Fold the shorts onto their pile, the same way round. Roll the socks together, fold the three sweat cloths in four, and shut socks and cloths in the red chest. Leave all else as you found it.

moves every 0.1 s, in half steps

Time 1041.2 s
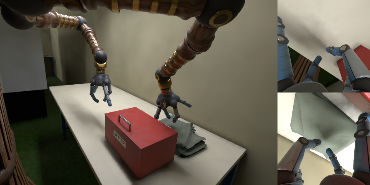C516 R554591441531594515458499591030t500475679i634502668m500525679r355500658e543466344 L440581476500600500581500558030t500525679i646500658m500476679r355500659e382454542

R477504484i519497483
R477504484i518497484
R480502485i523497479
hold
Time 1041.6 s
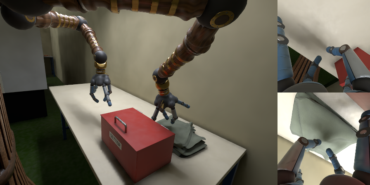C516 R551592438532594515458499591030t500475679i641500662m500525679r355500658e543467342 L440581476500600500581500558030t500525679i646500658m500476679r355500659e382454542

Ri514498485
Ri513498486
Ri511498487
Ri510498490
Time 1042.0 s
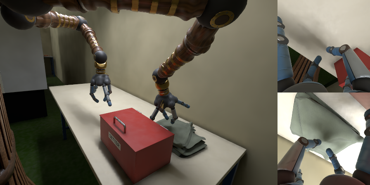C516 R551592438532594515458499591030t500475679i643499659m500525679r355500658e543467342 L440581476500600500581500558030t500525679i646500658m500476679r355500659e382454542

Ri510499490
Ri512499488
R493498494
R488498493i513499488
R483498488
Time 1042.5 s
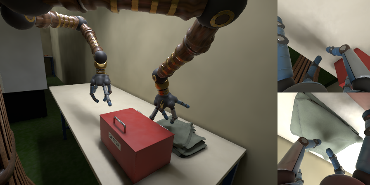C516 R550592438532594515458499591030t500475679i640500661m500525679r355500658e543467342 L440581476500600500581500558030t500525679i646500658m500476679r355500659e382454542

R480500485i516499487
R475500485
R475498485i515499487
R478498486i510499490
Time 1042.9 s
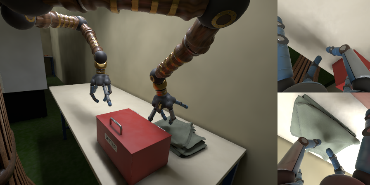C516 R547592436532593515458499591030t500475679i646500657m500525679r355500658e543468340 L440581476500600500581500558030t500525679i646500658m500476679r355500659e382454542

R478500486i511499489
R480500485
R480500485i511499489
R478500486i512499488
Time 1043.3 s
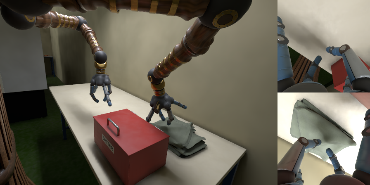C516 R545592434532593515458499591030t500475679i646500658m500525679r355500658e543468338 L440581476500600500581500558030t500525679i646500658m500476679r355500659e382454542

R477500484
R480500485e500496504
hold
hold
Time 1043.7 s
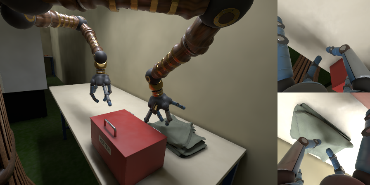C516 R542592432532593515458499591030t500475679i646501657m500525679r355500658e543468338 L440581476500600500581500558030t500525679i646500658m500476679r355500659e382454542

hold
Ri511498488
hold
R495496498i511498489 L497496499
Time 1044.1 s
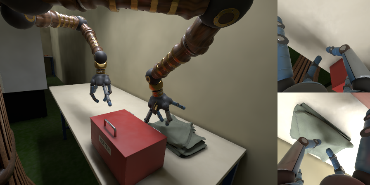C516 R542592432532593515458500591030t500475679i647500657m500525679r355500658e543468338 L440581476500600500581500558030t500525679i646500658m500476679r355500659e383454542

R501490502i510498489 L496492502
R508484507 L495490504
R511484510i509499490 L495488504
R511476508i506499494 L494482507
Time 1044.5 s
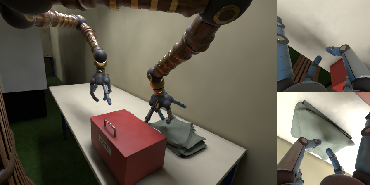C516 R544590433531594515458500591030t500475679i653499651m500525679r355500658e543466338 L439579477500600500581500558030t500525679i646500658m500476679r355500659e381452542

R509454505496500506500i500501500 L493470512
R505438502495500509500i493501507e498446505 L490458516
R501432502495500509500i492501509e496442502 L488454517
R500430500497500508500i493501507e495448498 L488454517
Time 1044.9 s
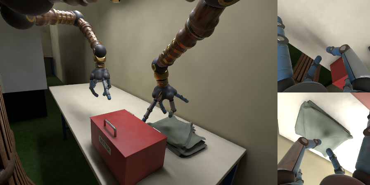C516 R546578434527596512458500591030t500475679i650499654m500525679r355500658e543455338 L438571480500600500581500558030t500525679i646500658m500476679r355500659e375444542

R500430500497500508500 L488454517
R501432502495500509500 L490454516
R503434501495500509500i502500498 L490456516
R504444498497500508500e493466499 L492462515
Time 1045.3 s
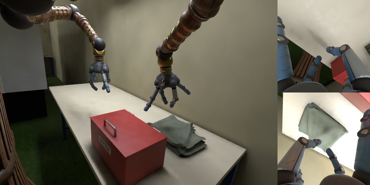C516 R546563434521597510458500591030t500475679i643500660m500525679r355500658e541445336 L436561484500600500581500558030t500525679i646500658m500476679r355500659e368435541

R499470498e496484502 L493480508
hold
hold
R500500500
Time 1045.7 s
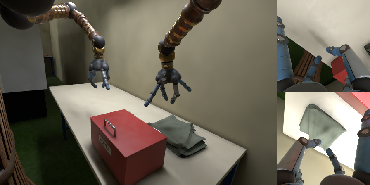C516 R546559434519598509458499591030t500475679i644500659m500525679r355500658e541442335 L435558485500600500581500558030t500525679i646500658m500476679r355500659e366433541

hold
hold
R498498496
L499498498
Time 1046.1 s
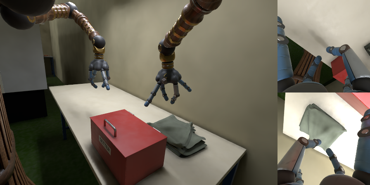C516 R546559434519598509458499591030t500475679i644500659m500525679r355500658e541442335 L435558485500600500581500558030t500525679i646500658m500476679r355500659e366433541

hold
L499500498
hold
Rt500499500m500502500 L497498499m500499500
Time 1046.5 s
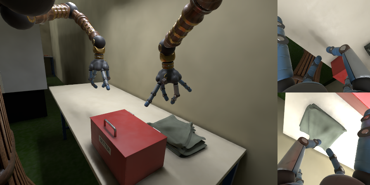C516 R546560434519598509458499591030t500475679i644500659m500525679r355500658e541442335 L435559485500600500581500558030t500525679i646500658m500476679r355500659e367433541

R497484484498500501500t500493500m500507500 L489486510t500506500m500493500e478506504
R496464464497500504500t500487500m500513500 L479474521t500512500m500488500e447512509
R496452453496500506500t500483500m500517500 L473468526t500516500m500483500e439506507
R494452450497500508500t500482500m500519500 L473466528t500518500m500481500
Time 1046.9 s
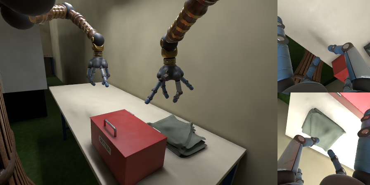C516 R546553428516598508458500591052t500463679i644500659m500535679r355500658e539437329 L432554489500600500581500558050t500536679i646500658m500466679r355500659e357433542

R497454451497500508500t500482500m500519500 L476466529t500518500m500481500e445490497
R499456452496500506500t500482500m500519500 L478466528t500518500m500481500e439512502
R498458454494500507500t500482500m500519500e489498454 L476466529t500518500m500481500e443510500
R497456455495500509500t500482500m500519500e492514446 L475468532t500518500m500481500
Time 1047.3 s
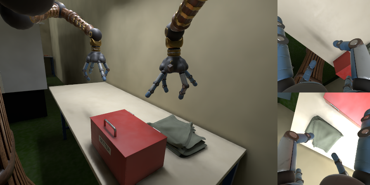C516 R545543417512599505458500591097t500441679i644500659m500558679r355500658e535432317 L427546496500600500581500558095t500558679i646500658m500443679r355500659e343433541

R496456453497500508500t500483500m500519500 L476468529t500518500m500481500e451502494
R496456453496500506500t500482500m500519500 L477466526t500518500m500481500e448520498
R496466453496500506500t500482500m500519500e488504459 L475470523t500518499m500481499e454514495
R494476454t500481500m500519500e491530449 L479474521t500518499m500481499
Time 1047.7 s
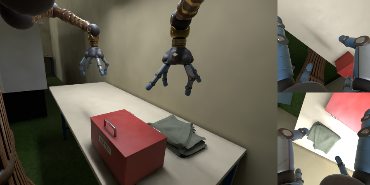C516 R545534407507600503458500591142t500419679i644500659m500580679r355500658e532431306 L422539502500600500581500558140t500581679i646500658m500421679r355500659e331433539

R496484453499500503500t500483500m500519500e490528451 L482478517t500516500m500481500
R496484453497500504500t500483500m500519500e487506464 L483478517t500518500m500481500
R496484453t500486500m500517500e484494470 L482478517t500518500m500481500
R494482454499500503500m500512499e480490467 L480476518t500512500
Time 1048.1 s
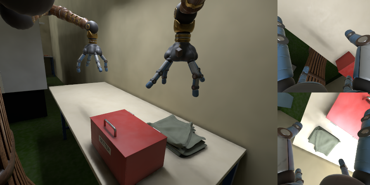C516 R544531397505600502458500591188t500397680i644500659m500604679r355500658e528433295 L418534506500600500581500558187t500604679i646500658m500397679r355500659e324430536

R492482455499500503500t500494500 L480476518
R494484454t500495499 L479476516t500502500e469512495
R494484454497500504500t500497499m500501500 L480478518t500501500e464536499
R494482454t500500499 L480478518e472528498
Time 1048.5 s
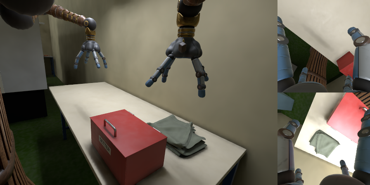C516 R543527387503600502458500591195t500389679i644500659m500610678r355500658e522431286 L414529510500600500581499558195t500610679i646500658m500390679r355500659e315432534

R496482453t500501500 L480478518
R496484453499500503500e479508464 L482478517
R494484454e484532461 L482478517
R494484454497500504500e484526466 L481476516
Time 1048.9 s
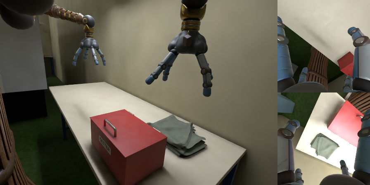C516 R542524377501600501457500591195t500390679i644500659m500610679r355500658e516433277 L410524515500600500581500558195t500610679i646500658m500390679r355500659e309432532

R496490469e490510483 L487484510
hold
L498500501
hold
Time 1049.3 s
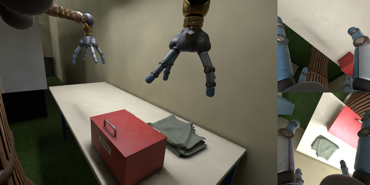C516 R542523373500600500458500591195t500390679i644500659m500610679r355500658e514434274 L409522516500600500581500558195t500610679i646500658m500390679r355500659e307431530

R497498499
hold
hold
R496498495 L496498497
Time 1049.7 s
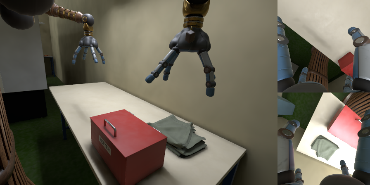C516 R542522373500600500458500591195t500390679i644500659m500610679r355500658e514434274 L409522516500600500581500558195t500610679i646500658m500390679r355500659e307431530

hold
hold
hold
hold
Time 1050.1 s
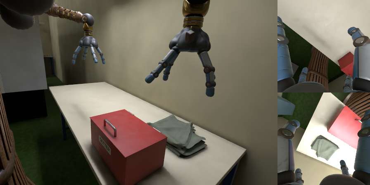C516 R541522373500600500458500591195t500390679i644500659m500610679r355500658e514434274 L409522516500600500581500558195t500610679i646500658m500390679r355500659e307431530

hold
hold
hold
hold
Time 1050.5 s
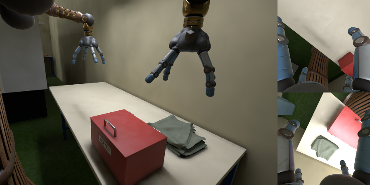C516 R541522373500600500458500591195t500390679i644500659m500610679r355500658e514434274 L408522516500600500581500558195t500610679i646500658m500390679r355500659e307431530

done
